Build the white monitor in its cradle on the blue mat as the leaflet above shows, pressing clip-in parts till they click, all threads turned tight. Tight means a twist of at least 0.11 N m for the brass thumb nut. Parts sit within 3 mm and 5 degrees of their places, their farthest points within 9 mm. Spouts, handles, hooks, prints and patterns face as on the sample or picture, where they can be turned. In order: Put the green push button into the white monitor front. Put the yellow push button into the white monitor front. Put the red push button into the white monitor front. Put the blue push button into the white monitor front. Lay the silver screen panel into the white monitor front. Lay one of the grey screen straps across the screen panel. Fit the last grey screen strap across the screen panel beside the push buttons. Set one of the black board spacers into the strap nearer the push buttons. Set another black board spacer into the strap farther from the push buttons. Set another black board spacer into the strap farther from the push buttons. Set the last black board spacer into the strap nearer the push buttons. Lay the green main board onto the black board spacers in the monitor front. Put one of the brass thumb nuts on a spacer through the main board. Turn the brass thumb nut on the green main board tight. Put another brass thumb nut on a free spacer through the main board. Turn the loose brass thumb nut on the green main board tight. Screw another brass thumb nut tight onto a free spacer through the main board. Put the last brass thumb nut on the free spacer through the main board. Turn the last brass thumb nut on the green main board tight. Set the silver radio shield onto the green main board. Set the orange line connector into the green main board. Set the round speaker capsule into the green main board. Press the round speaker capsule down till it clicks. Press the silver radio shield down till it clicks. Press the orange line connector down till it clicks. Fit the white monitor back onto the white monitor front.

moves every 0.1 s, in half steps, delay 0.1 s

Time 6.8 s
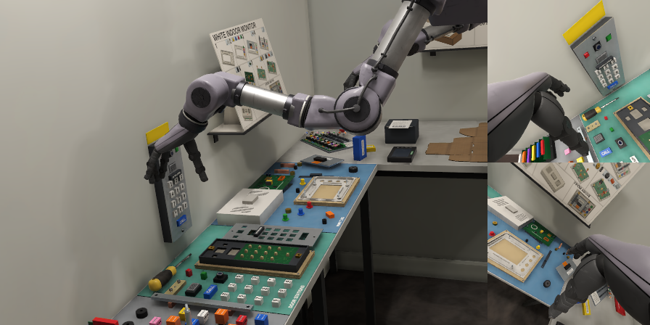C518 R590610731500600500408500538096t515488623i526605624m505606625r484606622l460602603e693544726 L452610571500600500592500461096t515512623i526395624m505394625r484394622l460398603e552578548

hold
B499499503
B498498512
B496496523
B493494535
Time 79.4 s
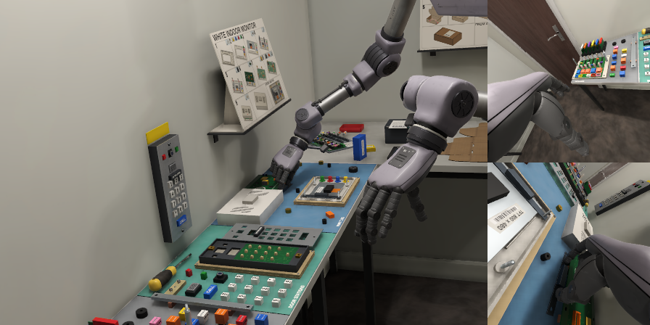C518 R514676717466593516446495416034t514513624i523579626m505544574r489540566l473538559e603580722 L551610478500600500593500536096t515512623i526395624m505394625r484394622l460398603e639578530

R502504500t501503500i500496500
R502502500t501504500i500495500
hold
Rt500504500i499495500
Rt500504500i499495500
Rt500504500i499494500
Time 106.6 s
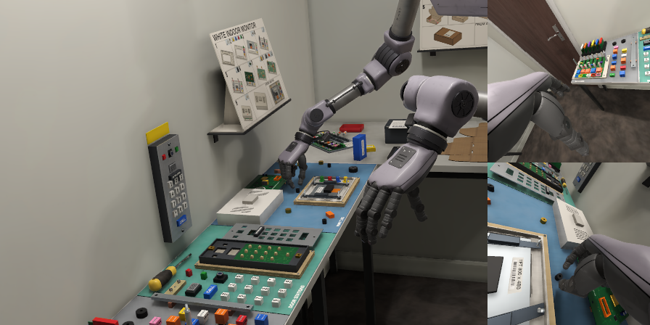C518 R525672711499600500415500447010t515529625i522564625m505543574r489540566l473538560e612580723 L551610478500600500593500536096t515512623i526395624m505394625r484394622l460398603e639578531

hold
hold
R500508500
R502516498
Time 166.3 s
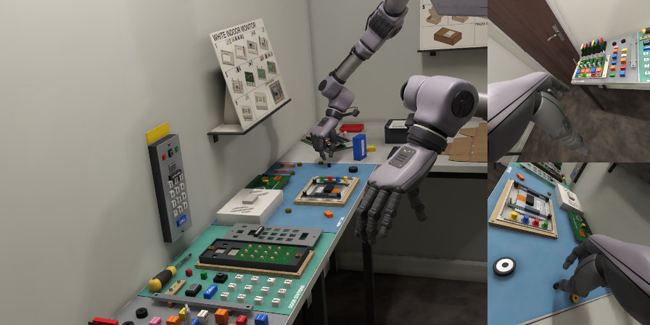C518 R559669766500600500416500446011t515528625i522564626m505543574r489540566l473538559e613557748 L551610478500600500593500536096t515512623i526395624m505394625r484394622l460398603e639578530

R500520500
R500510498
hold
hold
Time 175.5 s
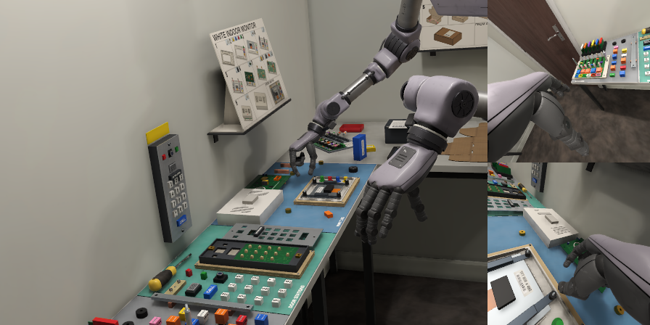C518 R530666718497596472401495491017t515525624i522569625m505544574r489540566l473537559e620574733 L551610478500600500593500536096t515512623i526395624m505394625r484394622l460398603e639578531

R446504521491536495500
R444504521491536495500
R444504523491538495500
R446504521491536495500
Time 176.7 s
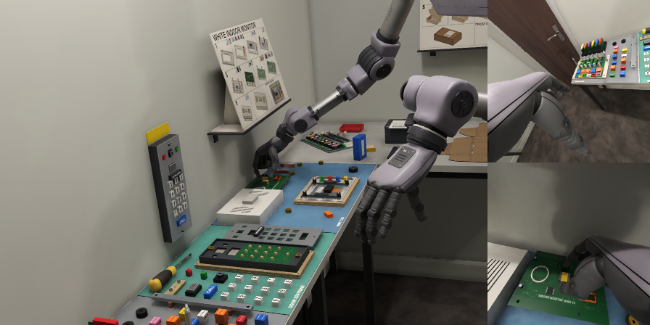C518 R500669728484591461416508554017t515525624i522569625m505544574r489540566l473537559e596581716 L551610478500600500593500536096t515512623i526395624m505394625r484394622l460398603e639578531

hold
hold
hold
R500510500
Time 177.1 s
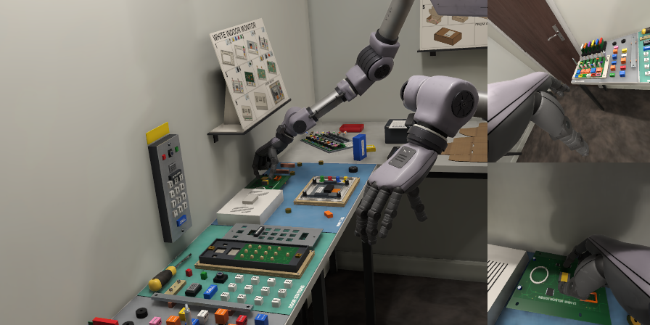C518 R500669728484591461417509555017t515525624i522569625m505544574r489540566l473537559e596581715 L551610478500600500593500536096t515512623i526395624m505394625r484394622l460398603e639578530

R500518500
R500520500
R498516500
R500510500
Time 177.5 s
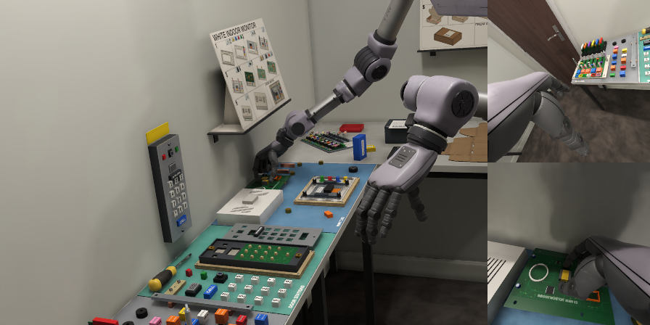C518 R500673728484591461417509555017t515525624i522569625m505544574r489540566l473537559e593581713 L551610478500600500593500536096t515512623i526395624m505394625r484394622l460398603e639578530

R500504500
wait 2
Ri500500501
hold
Rt500504500i500499500
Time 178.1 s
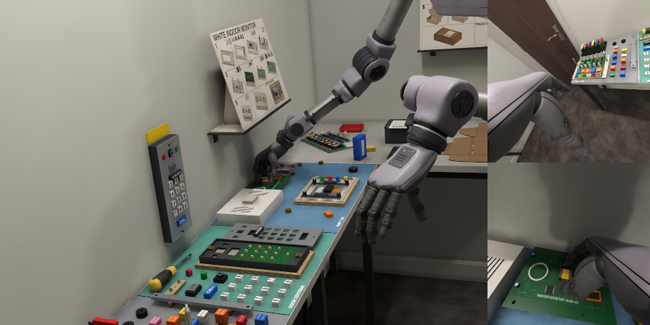C518 R500673728484591461417509555016t515524624i522568626m505544574r489540566l473537559e592581712 L551610478500600500593500536096t515512623i526395624m505394625r484394622l460398603e639578530

Rt500505500i500496500
R500502500500500500500t500505500i499495500
Rt500505500
Rt500500499i499494500
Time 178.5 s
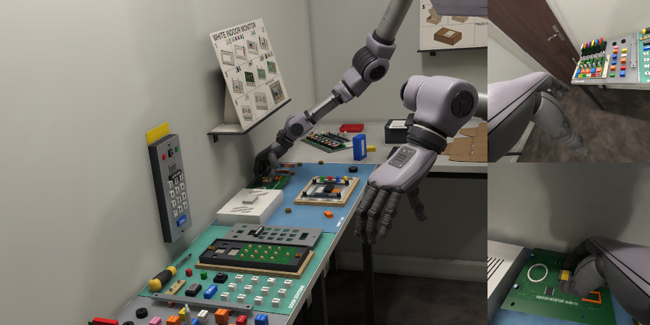C518 R500673728483591461417508555010t515528625i522564626m505544574r489540566l473537559e592581712 L551610478500600500593500536096t515512623i526395624m505394625r484394622l460398603e639578530

Rt500499500i499494500
Ri499494500
R502502498i499494500
Ri499493500
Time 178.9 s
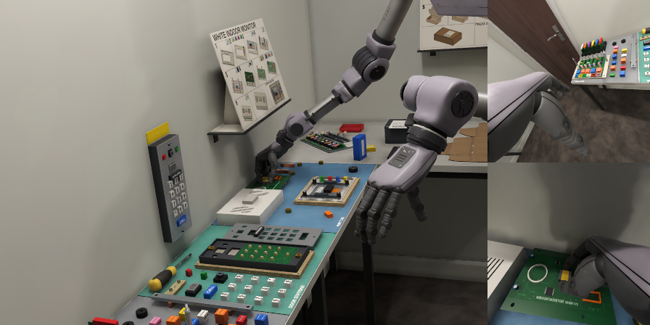C518 R500673728483591461417508555009t515526625i521558626m505544574r489540566l473537559e592581712 L551610478500600500593500536096t515512623i526395624m505394625r484394622l460398603e639578530

Rt501504499i500497499
Rt501512497i499491496m500500499r500500499l500500499
Rt502520494i499485492m500500497r500500497l500500497
Rt502524493i498481491
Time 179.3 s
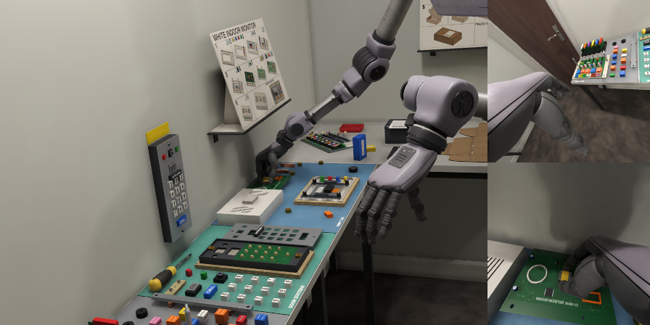C518 R500673728484591461417509555007t514528624i521556626m505544573r489540564l473537558e592581712 L551610478500600500593500536096t515512623i526395624m505394625r484394622l460398603e639578530

Rt503522493m500500497r500500497l500500497
R500492500i498480491m500500497r500500497l500500498
R502480500m500500497l500500498
R513468494t504518495i498483492m500500497r500500497l500500498
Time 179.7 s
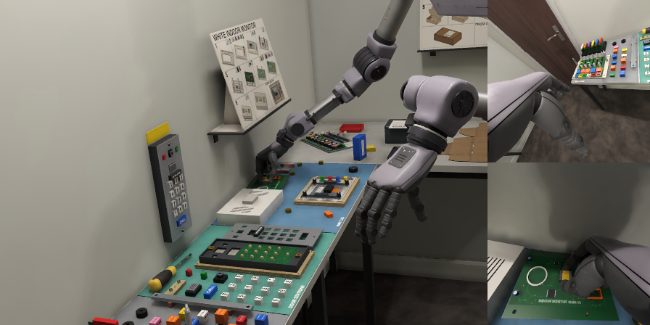C518 R500671728484591461417509555005t512529624i521556626m505544569r489540561l473537555e594581714 L551610478500600500593500536096t515512623i526395624m505394625r484394622l460398603e639578530

R534464484500502500500t505511497i499488495m500500497l500501498
R561468473t505510498i499489496m500500497r500501497l500501498
R578476462498504498500t505512497i499487495m500500497l500501498
R585480456498504498500t504515496i499485493m500500497r500501498
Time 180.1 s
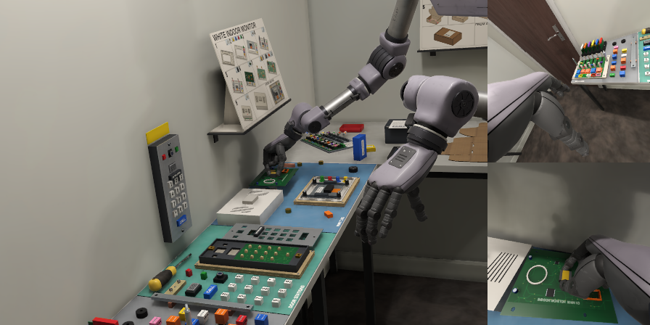C518 R512665723484591461418509556007t514528624i521557626m505544565r488541557l473538552e613581722 L551610478500600500593500536096t515512623i526395624m505394625r484394622l460398603e639578530

R587482453498504498500t503517495i498483492m500501498r500501499l500501499
R587482455498504500500t503519495i498481492r500501499
R588482457498504498500t504521494i498480491r500501499l500501499
R586482458l500501499
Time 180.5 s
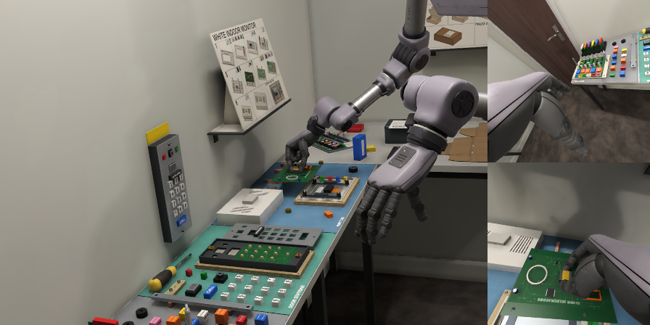C518 R531661713484591462420510559006t513529624i521556626m505545563r488542556l472539551e632579725 L551610478500600500593500536096t515512623i526395624m505394625r484394622l460398603e639578530

R584482458498502498500i498479490
R576488463498504498500
R563498468
R542512479
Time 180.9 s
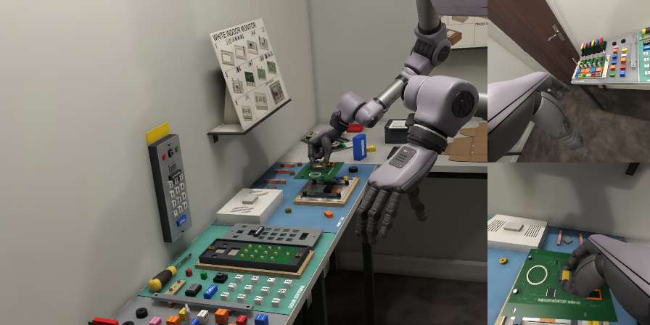C518 R547658705483591461421512561006t513529624i521556626m505545563r488543556l472540550e647576724 L551610478500600500593500536096t515512623i526395624m505394625r484394622l460398603e639578530

R523528487
R507534495
R502530498
R500522500
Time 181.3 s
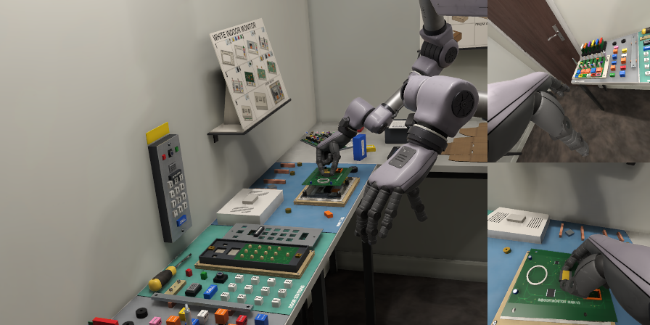C518 R551665703484591461421512560006t513529624i521556626m505545563r488543556l472540550e648578719 L551610478500600500593500536096t515512623i526395624m505394625r484394622l460398603e639578530

R500512500t506521493
R500504502500502500500
hold
hold
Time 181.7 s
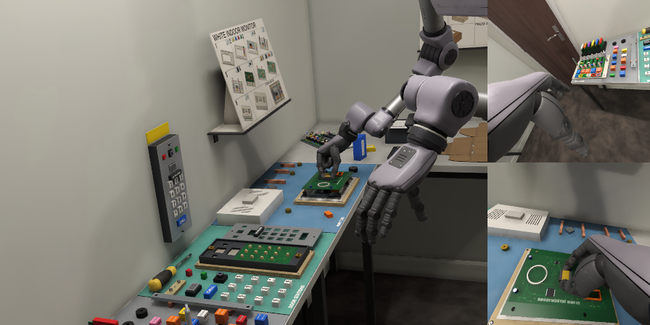C518 R551666703483591461422512561006t514529624i521556626m505545563r488543556l472540550e648579718 L551610478500600500593500536096t515512623i526395624m505394625r484394622l460398603e639578530

hold
R498498498502500500500
R496498498506500497500
R494498499506500497500
R494498497504500500500
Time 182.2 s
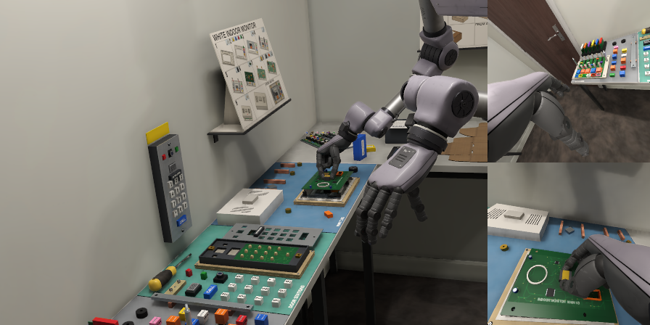C518 R550666703484592463422511561006t514529624i521556626m505545563r488543556l472540550e647580717 L551610478500600500593500536096t515512623i526395624m505394625r484394622l460398603e639578530

R498500498
R500500500502500500500
hold
hold
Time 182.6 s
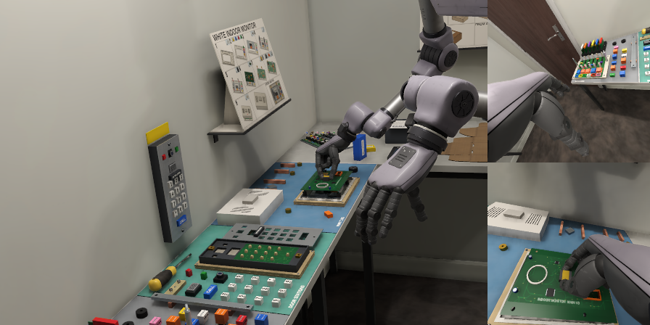C518 R550666703484592465422510562006t514529624i521556626m505545563r488543556l472540550e647580717 L551610478500600500593500536096t515512623i526395624m505394625r484394622l460398603e639578530

R500500500
hold
hold
R500500498500500502500t506520493
